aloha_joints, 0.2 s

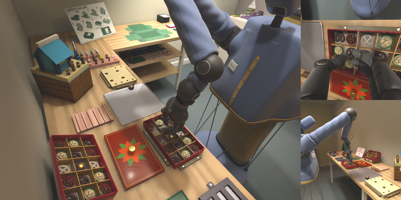R joints 126 -3 -113 111 -71 27 94, 581 121 67, 6 -27 -96, -22 94 -28, 5, tips 0 -15 176, 15 13 177, -15 13 178. Torso joints 500. Base. Camera 855 599 674, -26 -71 -65, -95 31 5
[2.191, -0.060, -1.978, 1.937, -1.248, 0.463, 1.645, 0.04, 0.000, -0.015, 0.176, 0.015, 0.013, 0.177, -0.015, 0.013, 0.178, 0.500, 0.000, 0.000, 0.000]

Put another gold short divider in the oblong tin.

[2.179, -0.064, -1.990, 1.939, -1.234, 0.448, 1.653, 0.04, 0.000, -0.015, 0.176, 0.015, 0.013, 0.178, -0.015, 0.015, 0.178, 0.498, 0.000, 0.000, 0.000]
